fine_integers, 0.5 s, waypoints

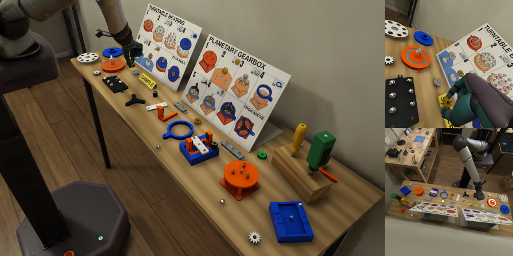R 477 87 111, 0 0 -100, 71 71 0, 9, tips 15 30 124, 15 63 125, 6 45 62, -10 43 56, -22 42 51. Base. Camera -16 -1077 762, 45 62 -64, 82 -58 0
47652,8748,11088,12046,29013,-5,942,1520,2956,12358,1522,6305,12505,639,4492,6246,-968,4309,5575,-2188,4195,5051,0,0,0

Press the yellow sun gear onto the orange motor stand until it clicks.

47660,8671,11098,12040,29009,-19,0,1590,3590,12192,1670,5642,12282,637,4497,6242,-977,4331,5566,-2155,4197,5045,101,-8166,2
